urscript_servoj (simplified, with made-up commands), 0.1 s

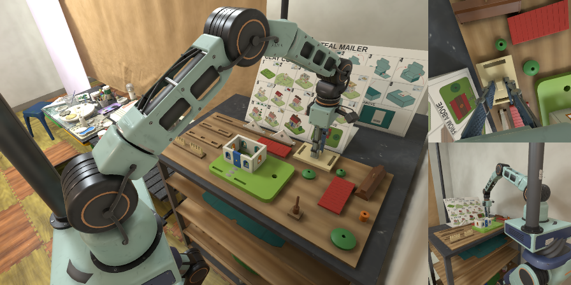R joints -7 54 -1 67 1 58 74, 656 71 50, 1 1 -100, -93 -36 -1, 28. Torso joints 309. Base. Camera 113 -353 598, 30 74 -61, 89 -45 -11
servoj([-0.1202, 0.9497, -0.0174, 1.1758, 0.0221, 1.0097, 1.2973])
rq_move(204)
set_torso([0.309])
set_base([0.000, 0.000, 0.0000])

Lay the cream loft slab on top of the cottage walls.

servoj([-0.1203, 0.9502, -0.0175, 1.1750, 0.0221, 1.0102, 1.2974])
rq_move(253)
